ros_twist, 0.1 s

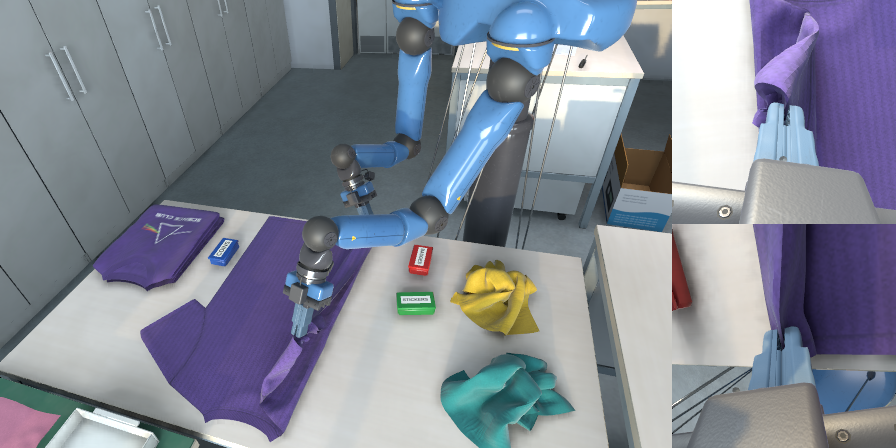R 365 21 848, -11 53 -84, 67 -58 -46, 4. L 706 373 933, 42 27 -87, 54 -84 0, 3. Base. Camera 809 986 1713, -25 -74 -63, -92 39 -8

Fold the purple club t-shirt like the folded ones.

right_twist: {linear: {x: -0.014, y: 0.003, z: -0.006}, angular: {x: 0.00, y: 0.00, z: 0.00}}
right_gripper: {position: 0.001}
left_twist: {linear: {x: -0.012, y: 0.016, z: -0.005}, angular: {x: -0.04, y: 0.03, z: 0.03}}
left_gripper: {position: 0.000}
cmd_vel: {linear: {x: 0.000, y: 0.000}, angular: {z: 0.00}}
